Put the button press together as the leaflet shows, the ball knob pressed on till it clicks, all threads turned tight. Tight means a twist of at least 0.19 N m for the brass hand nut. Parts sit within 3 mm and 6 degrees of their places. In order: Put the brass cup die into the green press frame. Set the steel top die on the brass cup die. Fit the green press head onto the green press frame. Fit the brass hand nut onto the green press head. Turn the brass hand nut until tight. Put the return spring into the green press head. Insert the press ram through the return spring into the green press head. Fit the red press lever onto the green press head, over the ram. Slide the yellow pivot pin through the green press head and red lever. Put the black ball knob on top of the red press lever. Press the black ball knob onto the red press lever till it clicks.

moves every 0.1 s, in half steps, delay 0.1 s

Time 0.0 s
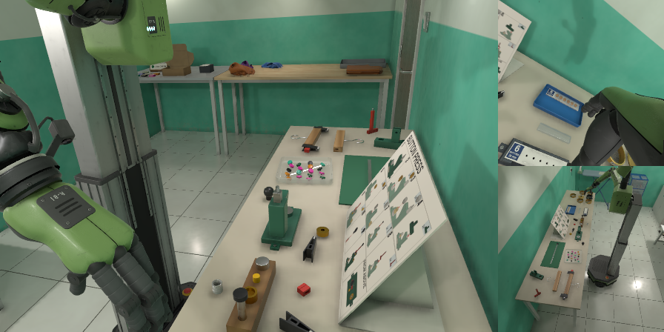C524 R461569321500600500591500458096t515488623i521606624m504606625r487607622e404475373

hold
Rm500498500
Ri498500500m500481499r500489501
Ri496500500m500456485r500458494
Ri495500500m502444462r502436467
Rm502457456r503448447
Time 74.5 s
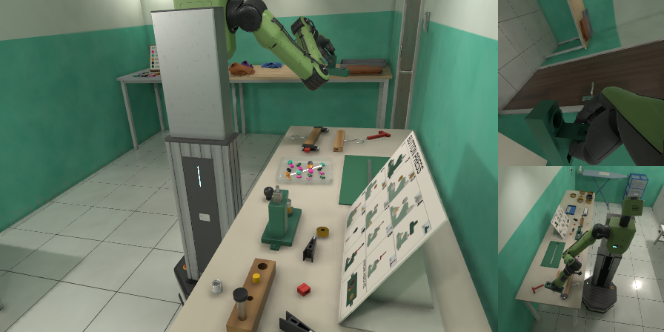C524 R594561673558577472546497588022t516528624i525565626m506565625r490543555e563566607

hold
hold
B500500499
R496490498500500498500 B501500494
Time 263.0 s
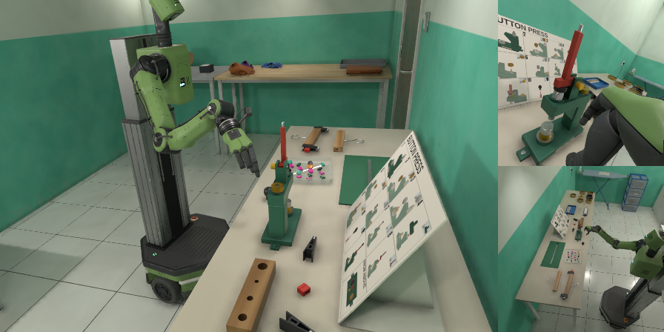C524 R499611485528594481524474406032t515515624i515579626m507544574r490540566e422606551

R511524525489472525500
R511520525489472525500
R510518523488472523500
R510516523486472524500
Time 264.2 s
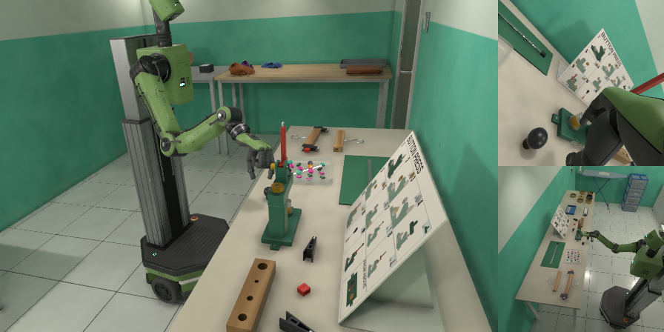C524 R504620498499591457583477450032t515515624i515579626m507544574r490540566e425613560

R512504523482472518500
R512506523480472518500
R510508523480472518500
R511510525480472518500
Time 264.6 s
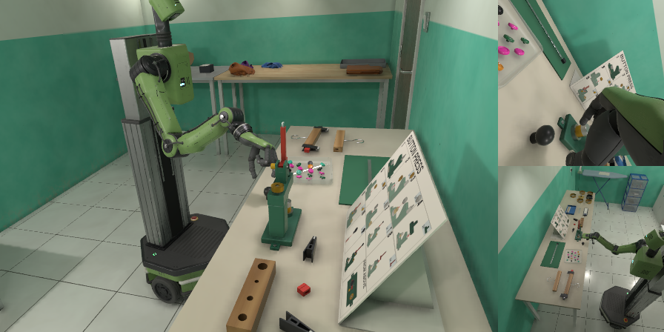C524 R506621502498583445594484471032t515515624i515579626m507544574r490540566e425616563

R513510527480472518500
R513512529480472518500
R511516531482472518500
R509516527486476516500
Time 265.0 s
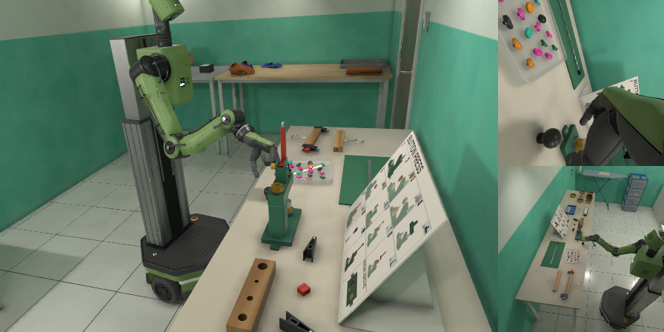C524 R508623507500574433600494493032t515515624i515579626m507544574r490540566e426619568

R506512519489484511500
R503508512495490507500
hold
hold
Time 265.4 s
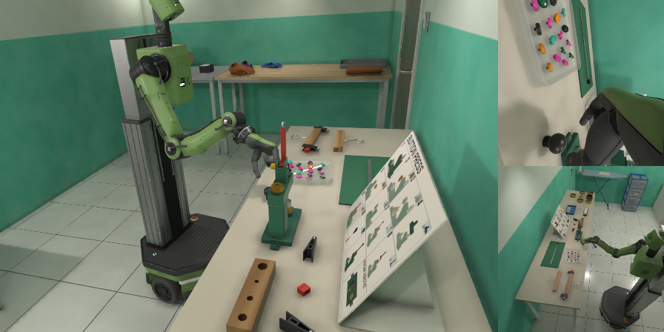C524 R509625510501571429600500501032t515515624i515579626m507544574r490540566e426620570

R500500502500500500500
hold
R500508498
R501520490
R500534484
R500542480500502500500
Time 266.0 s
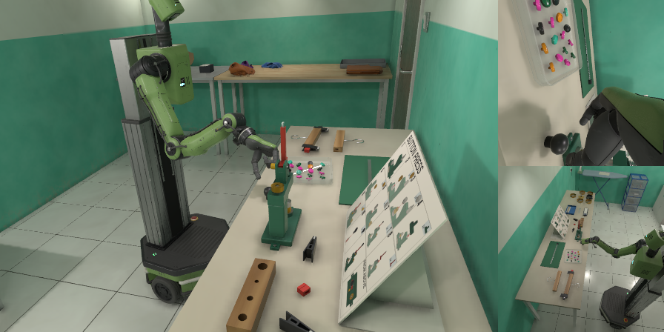C524 R509628509501571429600500501032t515515624i515579626m507544574r490540566e425620570

R500544478
R500538480500502500500
R501526486
hold
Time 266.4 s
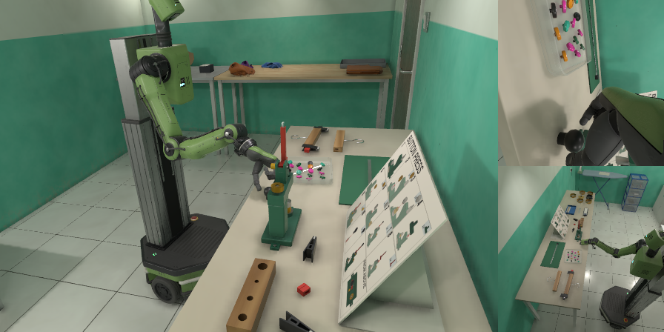C524 R509635505500571429600500500032t515515624i515579626m507544574r490540566e424620570

R500502500
hold
hold
Rt500506500i500495499
hold
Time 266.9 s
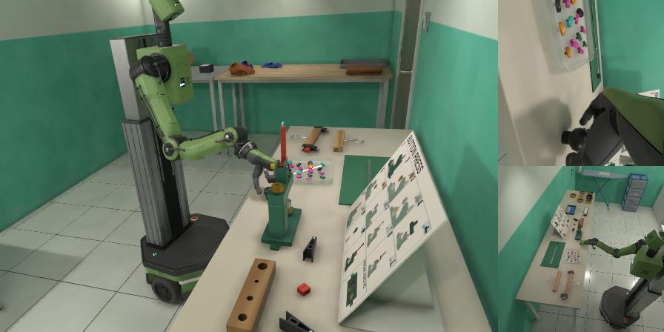C524 R509637504500571429600500500032t515515624i515579626m507544574r490540566e424620570

Ri500495500
Rt500504500i500496500
Rt500503500
Rt500503500i500496500
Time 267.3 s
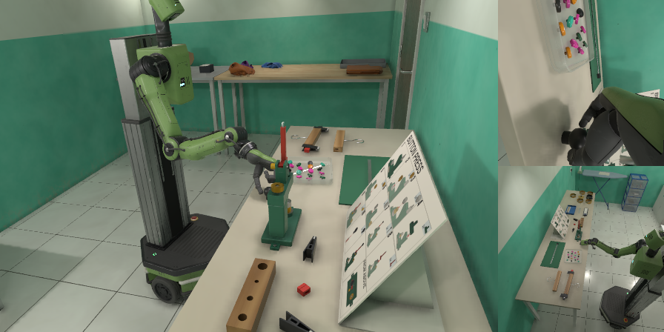C524 R509637504500571429600500500023t515521624i515573625m507544574r490540566e424620570

Rt500503500i500496500
Rt500504500i500496500
Rt500499500i499500500
Rt500505499i500495499m500500499r500500499
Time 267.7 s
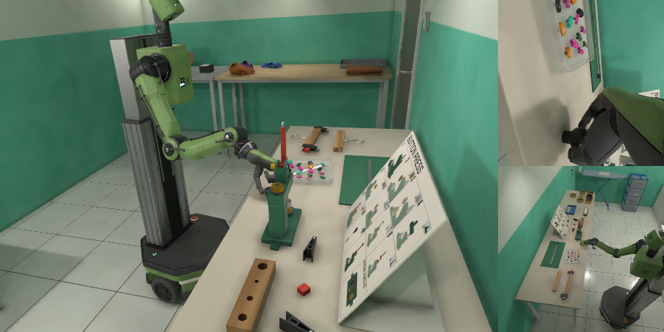C524 R509637504500571429600500500019t515523624i515570625m507544574r490540566e424621570

Rt501511498i502489498m500500497r500500497
Rt501515496i502485496
Rm500500497r500500497
Rt501516496i502485496m500500497r500500497
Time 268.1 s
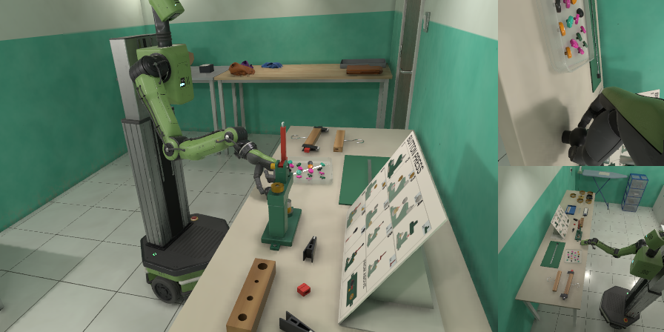C524 R509637504500571429600500500016t515525624i515568625m507544571r490540563e424621570

Ri502485496m500500497
Rm500500497r500500497
Rt501517496m500500497r500501497
R500492500i502484496m500500497
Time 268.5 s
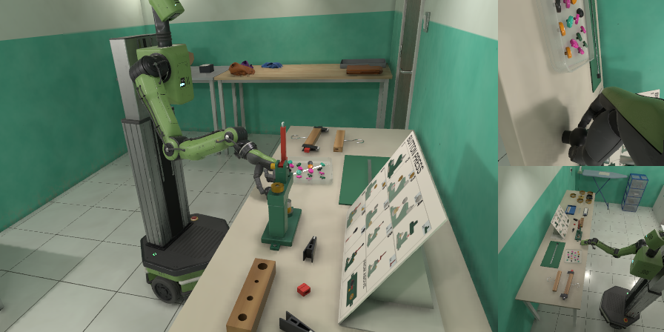C524 R509637504500571429600500500016t515525624i516568625m507544568r490540560e424621570

R500478500m500500497r500501497
R502458500500502500500
R502444498500502498500m500501497r500501498
R507428493498504496500
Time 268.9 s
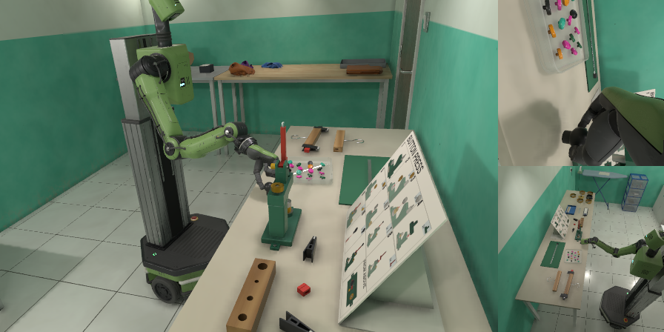C524 R510629504499570429600499499016t515525624i516568625m507544564r490542557e426619568

R515414486497504492500
R520400480495504488500
R522398478495504486500
R520396478492504485500
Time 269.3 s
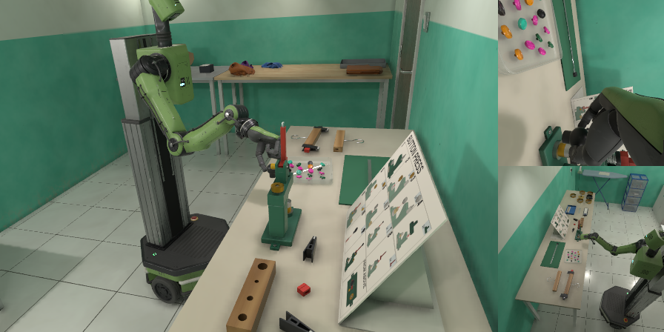C524 R513610500503568427600492496017t515525624i516568625m507545563r490542556e432612564

R520396478492504485500
R518396478492504485500
R518396476494504484500
R513398474495504486500
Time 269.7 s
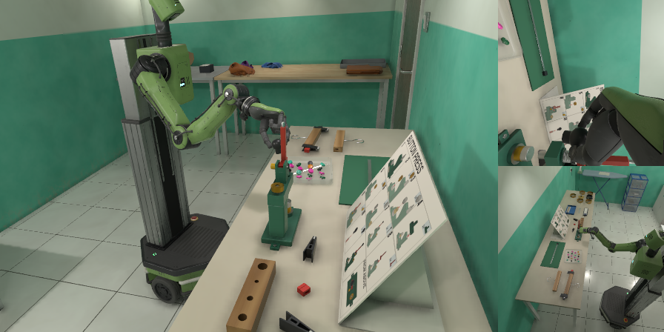C524 R517588495508564424598481494017t515525624i516568625m507545563r490542556e438603559

R511398473493502491500
R509400467491502493500
R508402459491502495500
R503408447490504499500
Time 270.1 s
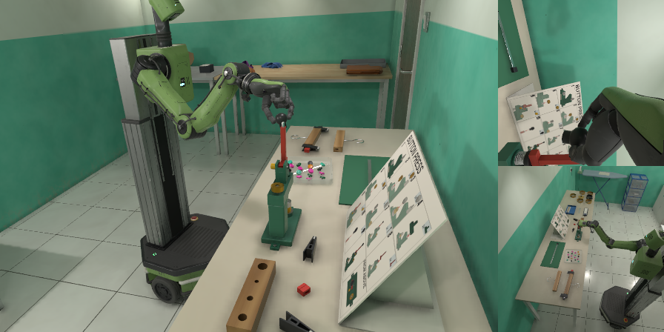C524 R520567488510560420597475493017t515525624i516568625m507545563r490542556e445591554

R495418434488504503500
R489448437488504505500t503516496r500501500
R489490451490504503500
R493522471494502503500
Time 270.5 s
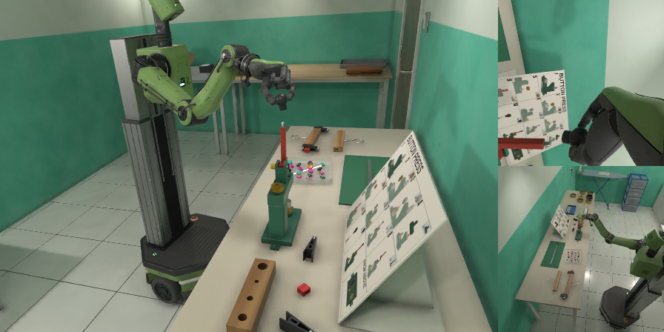C524 R518556476506554416597477492017t516525624i516568625m507545563r490543556e447580549

R499532488
R500524498
R500512502
hold
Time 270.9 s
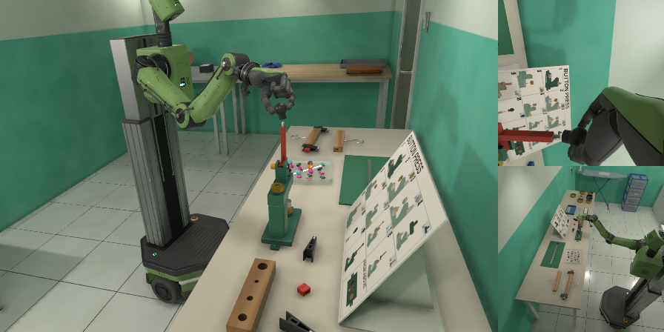C524 R518561474505553415597477492017t516525624i516568625m507545563r490543556e445583549

hold
R500500500
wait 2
R498502498
R496506498498500500500t500517496
R496508498
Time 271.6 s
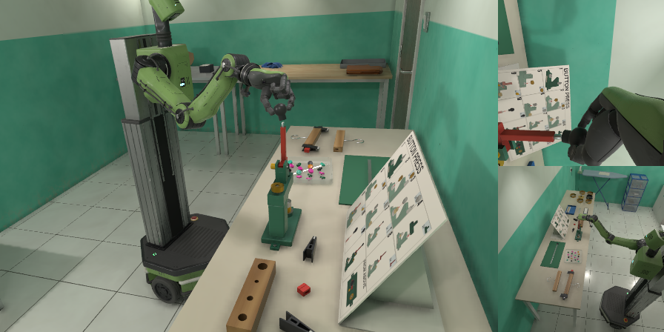C524 R517561474505553415597477492017t516525624i516568625m507545563r490543556e444583549

R498508498
R502504498
R504502498
R504500498
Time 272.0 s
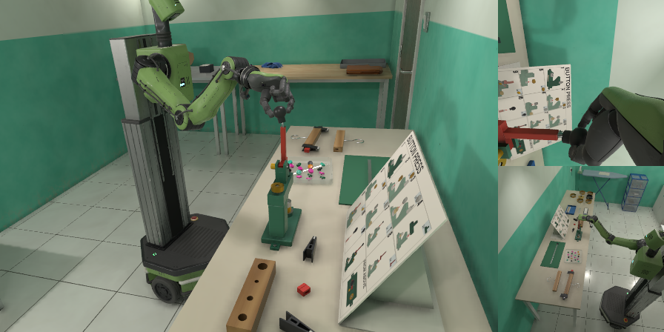C524 R517563473505552415597477492017t515525624i516568625m507545563r490543556e444584549

R504500498504500504500
R506498495513502513500
R507496493522500522500
R509496493525500526500
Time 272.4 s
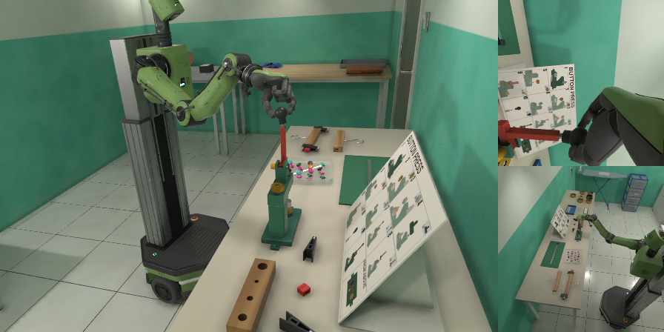C524 R518563472500560420599486490017t515525624i516568625m507545563r490543556e448576549

R508498495522498522500
R504498498516498514500
hold
hold
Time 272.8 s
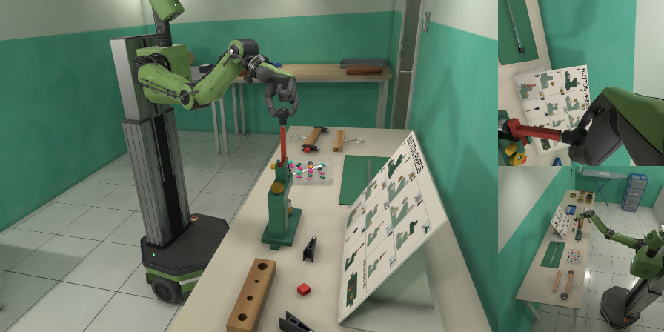C524 R519563472494568427600499490016t515525624i516568625m507545563r490543556e451565548

hold
R500502500500500498500
R500506500500502496500
R500508500
R500508500500502498500
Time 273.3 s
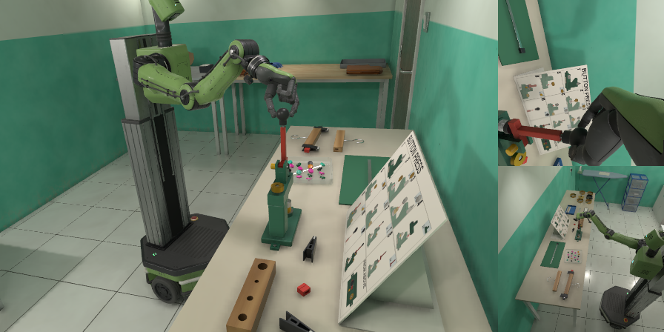C524 R519563472494568427599497490016t515525624i516568625m507545563r490543556e451566548

hold
hold
Rt503516496
hold
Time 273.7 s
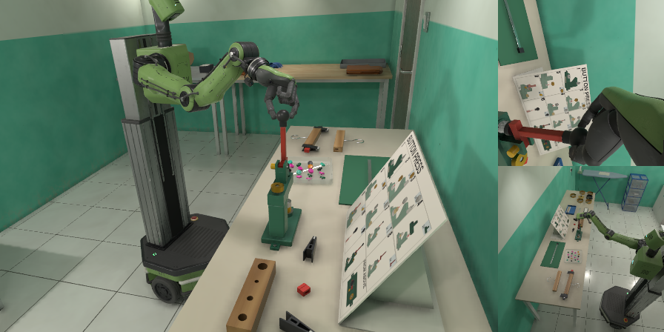C524 R519564472494568427599496489016t515525624i516568625m507545563r490543556e451567548

Rt502512497i501488497
Rt500504499i500496499
Rt499499500i500501500
Rt500498500i501502500
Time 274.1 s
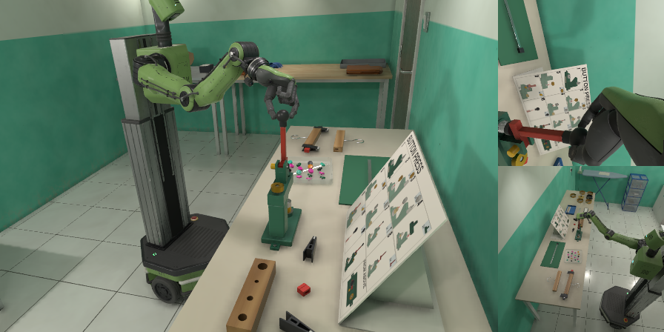C524 R519564472494568427599496489018t515524624i515569625m507545563r490543556e451567548

Rt500497500i501503500
Rt500496500i500504500
Rt500493500i499507500m500499505r500498504
Rt500495500i499505500m500499506r500499505
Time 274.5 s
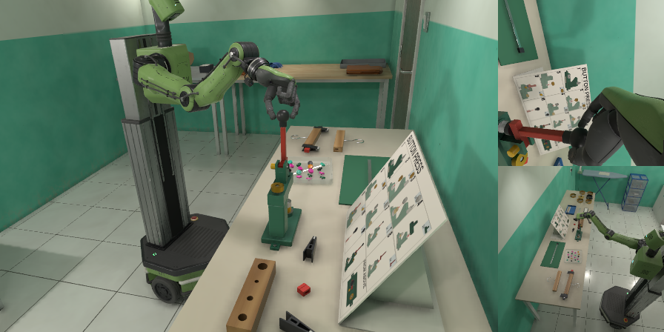C524 R519565472494568427599497489023t514521624i516573625m507545563r490543556e451567548

Rm500500506r500499505
Rm500500506r500499505
Rm499500505r500499505
Rm499499504r500499504
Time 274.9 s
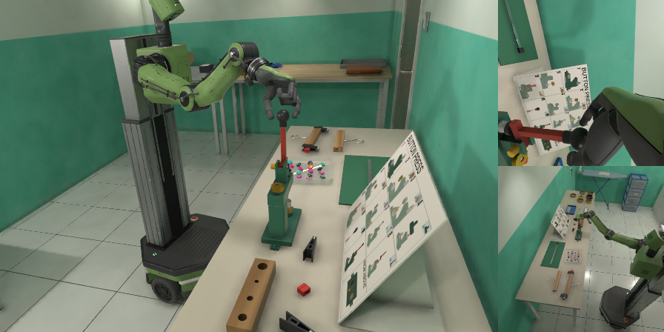C524 R519565472494568427599496489029t514517624i515577625m507544570r490542562e451567548

hold
Rm500500501
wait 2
R500490502
R500480502
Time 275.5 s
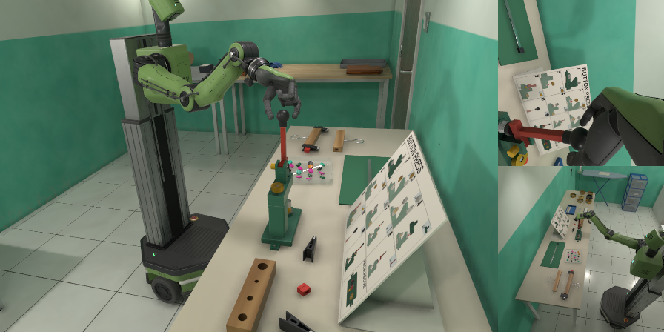C524 R519564472494568427599497489029t514517624i515577625m506544574r490541566e451567548

R500466500500498500500
R500458500
R500458500
R498472502500498500500
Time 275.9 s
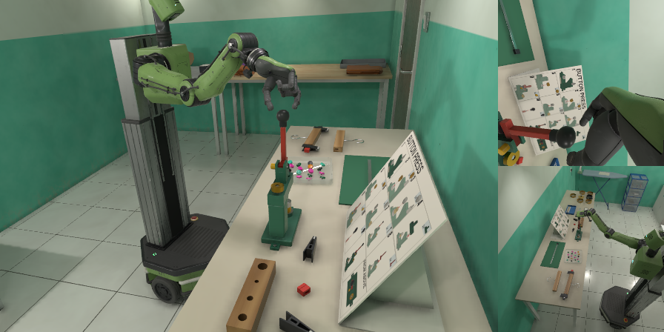C524 R519556472495568427599496490029t514517624i515577625m506544574r490541566e452561548

R500486502
hold
hold
hold
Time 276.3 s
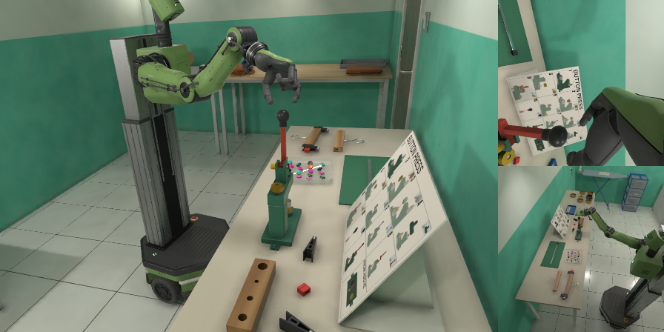C524 R519555472496568427599496491029t514517624i515577625m506544574r490541566e452559548

hold
Rt501500500i500501500
Rt516507501i500511500m500500507r500499502
Rt541527494i502531496m499510532r500499516
Rt552549478i506549485m497553551r497525548
Rt538564461i510552474m498597529r493577547
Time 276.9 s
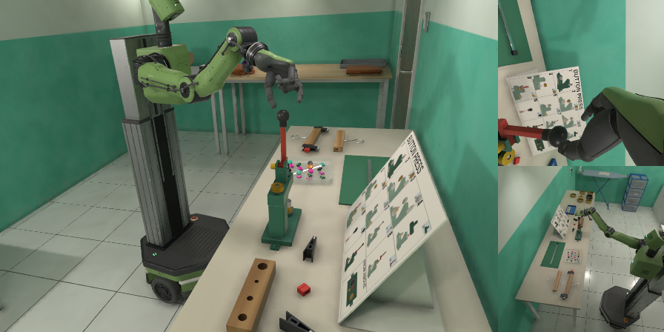C524 R519555472496568427599496491026t553538620i517606622m505554607r490540585e452559548

Rt503566454i509533480m500599496r493598519
Rt486545468r496578489
Rt488519485i503507493m501522483
Rt491505499m500506494r500512490
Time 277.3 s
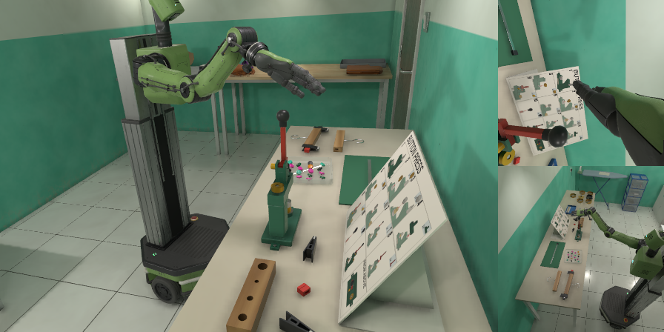C524 R519555472496568427599496491028t559603574i526640601m505652604r483638604e452559548

R500500500t497501500m500502498r499507493
R500504498502504496500t497501501
R502508496505508491500t498501500
R503516494510512485500
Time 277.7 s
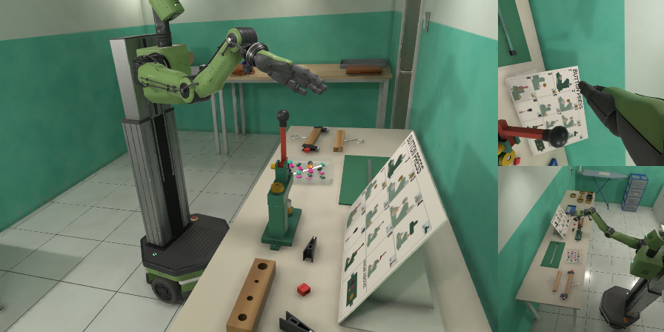C524 R519556472496570428599494488030t556603575i527643597m505654602r482645598e452560548

R505520493514518478500
R507524491517520474500t502500499
R507526491517520474500t501500500
R507526491517520472500t499500500
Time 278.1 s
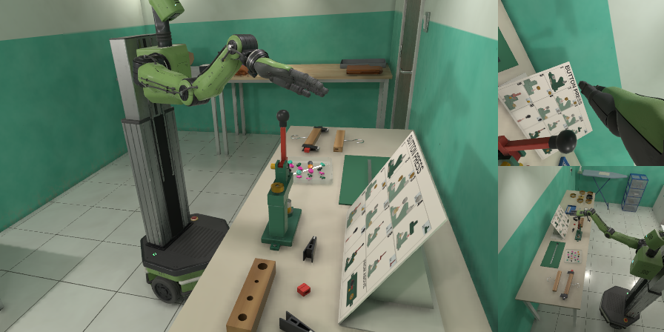C524 R521561470499578437594479473030t557604574i527643597m505654602r482645597e451562548

R507524491517520472500t499500500
R507522491517520472500
R507524493517520472500
R507522491517520472500
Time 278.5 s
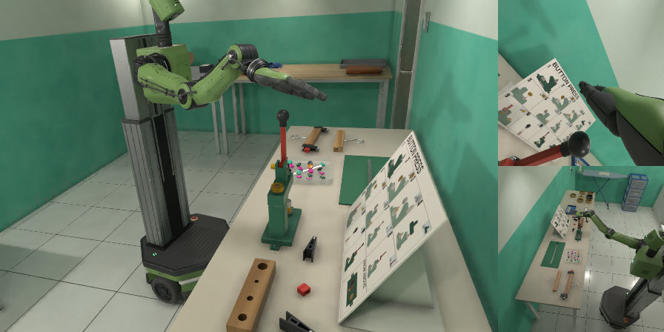C524 R522566469508585447583465457030t556604574i527643597m505654602r482645597e450566547

R507520491517518472500
R505522491517518472500
R505522491517518472500
R505520489517518472500
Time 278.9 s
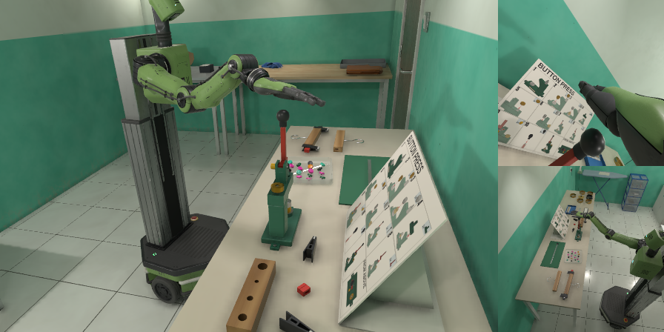C524 R524571467519588457568456441030t556604574i527643597m505654602r482645597e448568547

R505518491515516474500
R503514494512512481500
R502508496509508485500
hold
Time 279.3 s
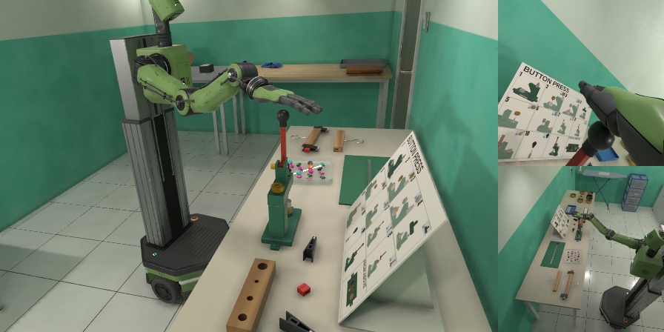C524 R525574466529588463555453431030t556604574i527643597m505654602r482645597e447570546

hold
hold
R500514502500500500500
R500528500
R502534498
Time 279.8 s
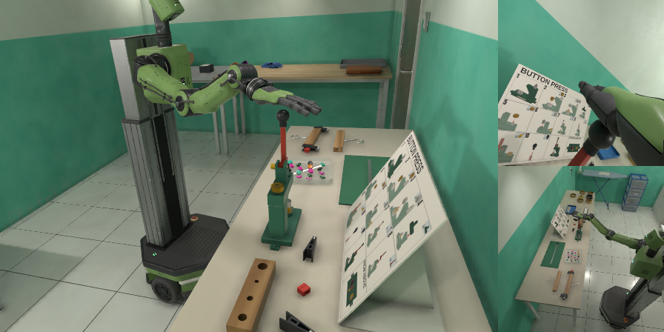C524 R525576466529588463554453431030t556604574i527643597m505654602r482645597e447572546

R502526498
R504522500
R504526500
R504526496
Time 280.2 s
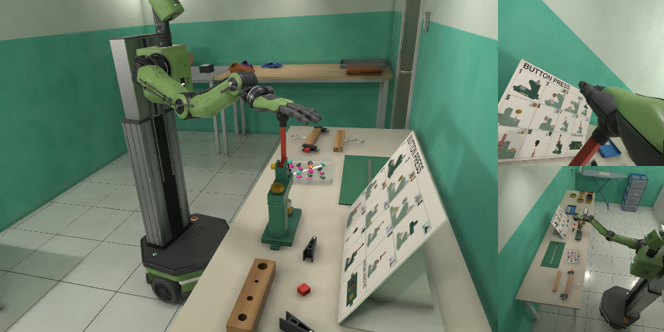C524 R525579466530588462554452431030t556604574i527643597m505654602r482645597e447573547

R504526496
hold
hold
R507566489
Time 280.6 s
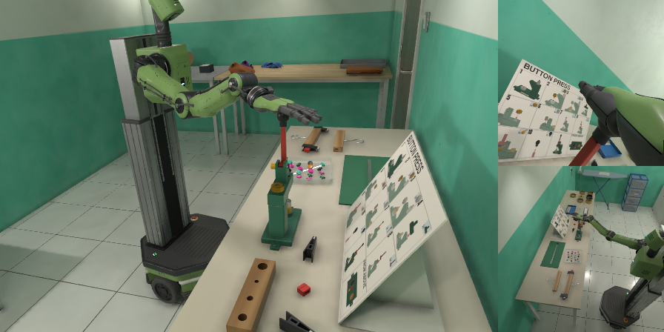C524 R525579466530588462554452431030t556604574i527643597m505654602r482645597e447573547

R510598483
R507602485
R506604483
R508602479
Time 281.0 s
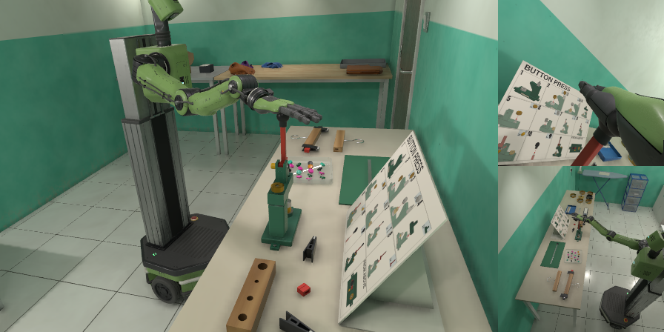C524 R526580466531586460554450433030t556604574i527643597m505654602r482645597e447572547

hold
R508518481502500500500
hold
hold
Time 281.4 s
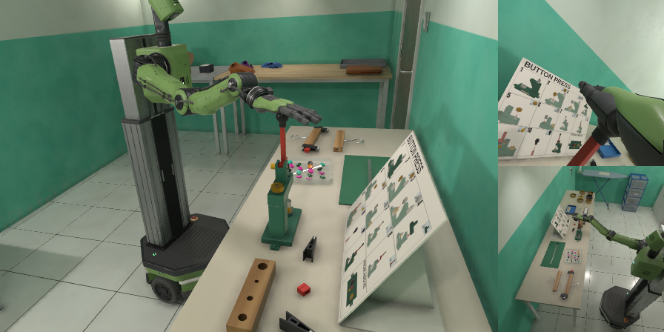C524 R526579463529587461555451432030t556604574i527643597m505654602r482645597e447571546

R506522499500500498500t499501500
R506524503
hold
R503528494504500500500
